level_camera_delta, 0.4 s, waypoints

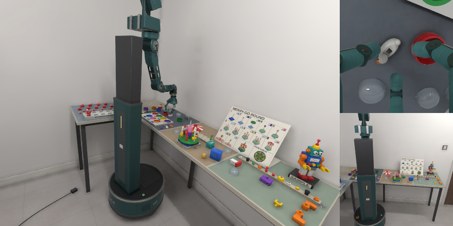R 51 531 1650, -14 99 5, -41 -10 91, 47, tips 0 -32 152, 28 16 152, -28 16 152. Base. Camera 1391, 3 32 95, 100 -9 0

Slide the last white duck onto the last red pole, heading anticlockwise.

R501510499501498500497t500501500i498499500m501500500 B500500500
